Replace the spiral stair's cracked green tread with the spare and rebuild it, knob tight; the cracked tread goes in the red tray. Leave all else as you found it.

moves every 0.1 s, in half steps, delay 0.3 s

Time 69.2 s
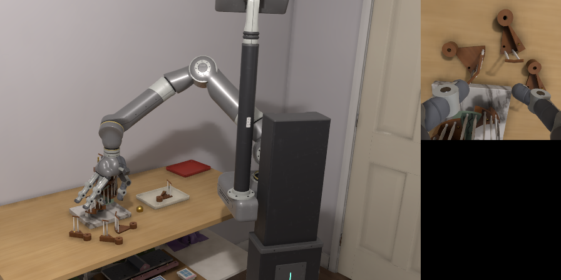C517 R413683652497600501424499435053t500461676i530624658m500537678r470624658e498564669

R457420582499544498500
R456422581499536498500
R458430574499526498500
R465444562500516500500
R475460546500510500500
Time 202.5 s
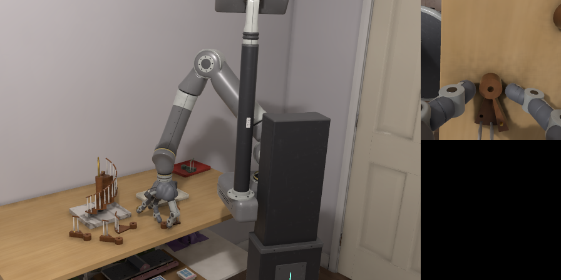C517 R463715664500600500427501568035t500469675i530622659m500528678r470622659e504555660

Rt500504500m500496500
Rt500504500m500496500
Rt500503499i500502498m500494498r500502498
Rt500511496i500499501m500481493r500499501
R500496500t500520492i500495504m500469486r500495504
R496482498t500522491i500492506m500467484r500492506
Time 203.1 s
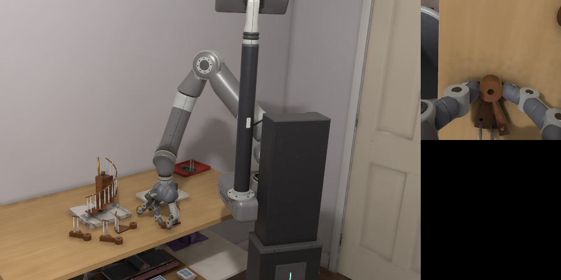C517 R464716664500600500426500568025t500475676i530622659m500523678r470622659e503556660

R493462493502498499500t500523491i500491507m500467484r500491507
R481438486502494499500i500492506r500492506e538468489
R467420476500490500500i500492505m500466484r500492505e545462489
R454404478500484500500
R443394480500478500500i500495503r500495503
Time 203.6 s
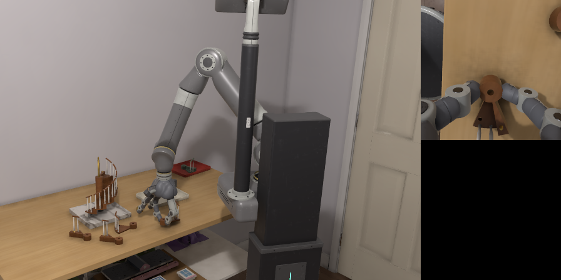C517 R463710663500600500426500567021t500476675i530613666m500521677r470614666e505553659

R434392489500472500500i500493504r500493504
R427394499500466500500
R422400509500458500500
R419406519499454498500i500497501r500497501
R415412528497452499500
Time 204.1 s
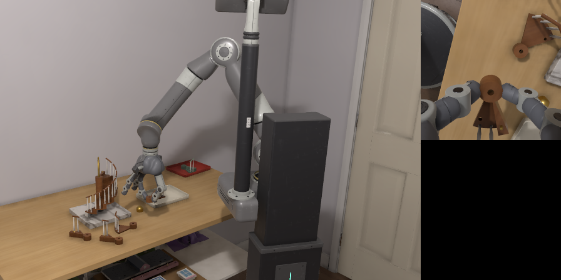C517 R448683658499600501414499550021t500477675i530603673m500521677r470603673e518544655

R412418538498452501500i500497501r500497501
R409424547501456502500i500496501r500496502
R405432552500460500500
R407442558500466500500
R409452562499474503500
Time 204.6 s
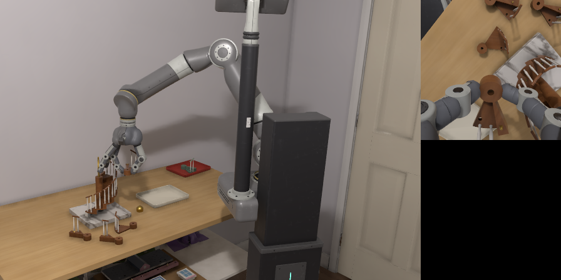C517 R425658665498600500400498509021t500477675i530598675m500521677r470598675e516546659

R416466562499482503500
R423480562500486500500
R442500549502490499500
R462514533501494502500
R484514516
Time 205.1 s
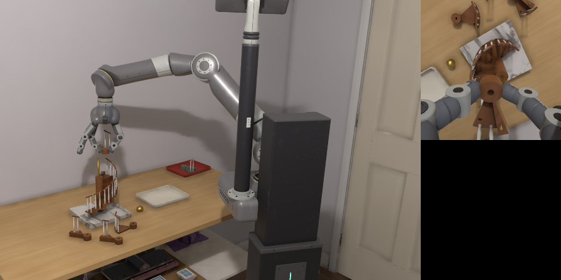C517 R401644681498600498401498483021t500477675i530594676m500521677r470595677e501560666

R496506505
hold
hold
R498516501502502499500
R498532504502504499500
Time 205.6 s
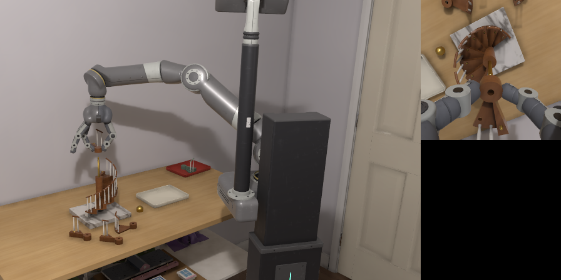C517 R394646687498600498402498479021t500477675i530595676m500521677r470595677e492571668

R498534501
R501528502
R503530501
R500542500
R500558500
